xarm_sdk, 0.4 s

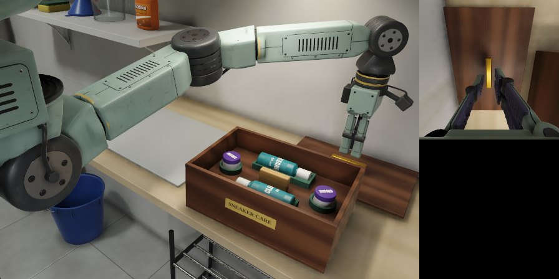R 802 -296 81, 0 0 -100, -100 -3 0, 22. Base. Camera 72 -437 462, 69 53 -49, 62 -79 3
arm.set_servo_cartesian([801.9, -295.9, 80.8, -179.8, -0.1, -88.2])
arm.set_gripper_position(159)
base.move(0.0, 0.0, 0.0)

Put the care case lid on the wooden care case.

arm.set_servo_cartesian([802.2, -295.2, 38.6, -179.8, -0.1, -88.2])
arm.set_gripper_position(238)
base.move(0.0, -0.1, 0.0)
